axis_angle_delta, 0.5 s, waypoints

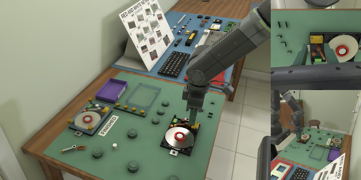R 405 -57 51, 1 0 -100, -9 100 0, 40. Base. Camera 320 574 616, 35 -73 -59, -91 -42 -2

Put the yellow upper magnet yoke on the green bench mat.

position: -0.5 0.2 -0.8; rotation: 0.07 0.06 -1.00 5.0
base: 0.0 0.0 0.0
